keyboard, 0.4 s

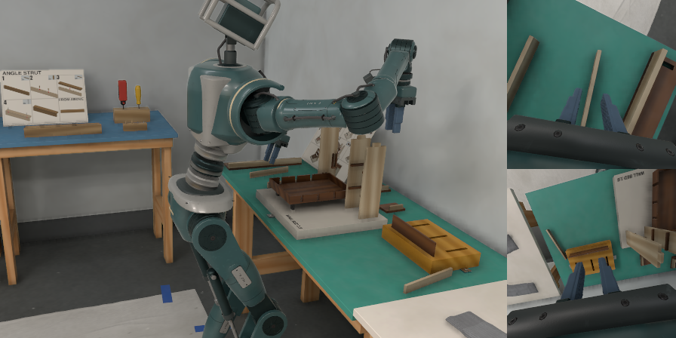R 401 355 1450, 0 100 0, -34 0 94, 24. L 90 676 2121, -30 94 -17, -51 0 86, 33. Base. Camera 744, 1 32 95, 100 -3 0

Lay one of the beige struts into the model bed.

L> a9 f33 s6
